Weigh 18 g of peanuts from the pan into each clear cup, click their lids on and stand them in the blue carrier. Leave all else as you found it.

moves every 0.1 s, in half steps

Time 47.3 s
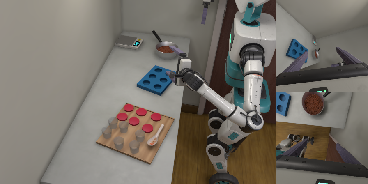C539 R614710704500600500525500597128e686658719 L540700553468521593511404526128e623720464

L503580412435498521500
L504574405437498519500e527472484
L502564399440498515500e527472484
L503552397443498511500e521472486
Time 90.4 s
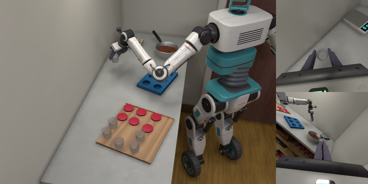C539 R637719712403524497488460591003e741744664 L460749646464582544578500563051e529727565

R498500501 L499500498 B500500485
R496500499500498500500 L499500496
R498500499
hold
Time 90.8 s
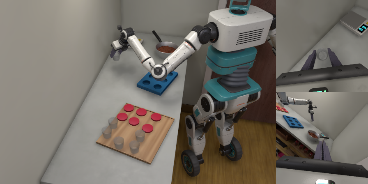C539 R640719712403524499490460591003e742744662 L461749650465582545579500561051e529727568

hold
L500500500500498500500
hold
hold
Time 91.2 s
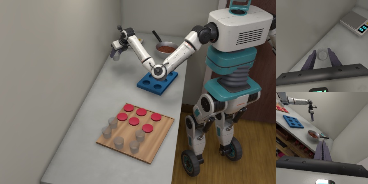C539 R640719712403524499489460591003e742744662 L461749650465582545579500561051e529727568

L503500512
L508500527
L513500552500502500500
L520500575500504500500
